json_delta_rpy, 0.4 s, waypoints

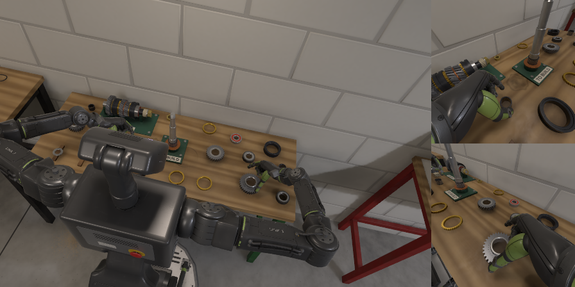R 386 -364 837, -18 47 -86, 92 40 2, 69, tips 15 -11 123, 15 103 124, 6 44 74, -10 40 66, -21 39 60. L 425 202 841, -19 -48 -86, -93 37 -1, 31, tips 15 -15 124, 15 -79 126, 6 -44 74, -10 -40 66, -22 -39 60. Base. Camera -280 -214 1895, 60 3 -80, 20 -97 12

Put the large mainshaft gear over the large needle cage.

{"right": {"position": {"x": -0.1, "y": -0.1, "z": -39.6}, "rotation": {"roll": 0.0, "pitch": 0.1, "yaw": 0.0}, "thumb": {"thumb_x": -0.1, "thumb_y": -0.3, "thumb_z": 0.9}, "index": {"index_x": 0.0, "index_y": 0.1, "index_z": 0.0}, "middle": {"middle_x": 0.0, "middle_y": 0.0, "middle_z": -0.1}, "ring": {"ring_x": 0.0, "ring_y": 0.0, "ring_z": 0.1}, "little": {"little_x": 0.3, "little_y": 0.1, "little_z": -0.3}}, "left": {"position": {"x": 0.2, "y": 0.0, "z": -0.1}, "rotation": {"roll": -0.1, "pitch": 0.0, "yaw": 0.0}, "grip": 0.32, "thumb": {"thumb_x": 0.1, "thumb_y": 0.1, "thumb_z": 0.0}, "index": {"index_x": 0.0, "index_y": -0.1, "index_z": -0.7}, "middle": {"middle_x": 0.0, "middle_y": 0.2, "middle_z": 0.3}, "ring": {"ring_x": -0.1, "ring_y": 0.0, "ring_z": -0.4}, "little": {"little_x": 0.2, "little_y": 0.0, "little_z": 0.0}}, "base": {"forward": -0.3, "left": -0.2, "turn_left": 0.0}}
